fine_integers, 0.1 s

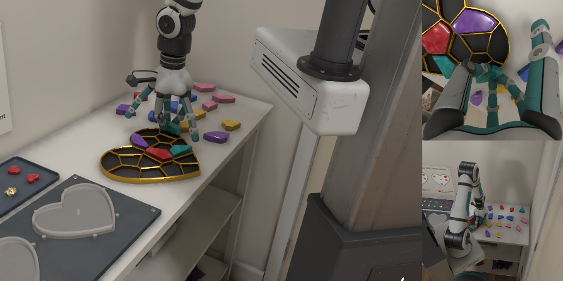R 376 316 44, 1 -1 -100, 76 -65 1, 20, tips 0 -20 147, 95 -31 142, 10 14 147, -10 14 147, -93 -31 143. Base. Camera -563 519 535, 83 -29 -48, -26 -96 12
37594,31624,4356,28475,13078,61,2020,0,-1999,14705,9536,-3093,14201,1034,1382,14688,-988,1389,14726,-9347,-3076,14335,0,0,0

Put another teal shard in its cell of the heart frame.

37560,31548,4254,28537,13107,-33,561,0,-1238,14339,9336,-2993,14301,802,821,14400,-620,844,14438,-9331,-3080,14345,-3,5,-2
